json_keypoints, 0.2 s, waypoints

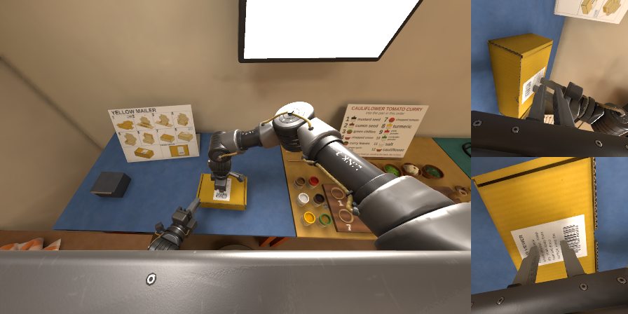R 442 64 95, 1 5 -100, -100 7 0, 36. L 344 157 150, 89 -32 -33, 34 -3 94, 13. Base. Head 0 54. Camera 122 1 780, 58 0 -81, 0 -100 0
{"right": {"points": [441.6, 58.1, 215.0, 470.4, 62.4, 95.3, 414.5, 66.3, 95.1]}, "left": {"points": [237.5, 195.9, 189.8, 349.4, 156.5, 165.4, 338.0, 157.5, 134.2]}, "base": [0.0, 0.0, 0.000], "head": [0.001, 0.951]}

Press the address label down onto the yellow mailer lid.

{"right": {"points": [440.2, 57.7, 204.9, 468.3, 62.3, 85.0, 412.5, 66.3, 85.1]}, "left": {"points": [237.6, 194.0, 189.5, 350.0, 155.9, 165.2, 338.6, 156.7, 134.0]}, "base": [-0.1, 0.0, 0.000]}
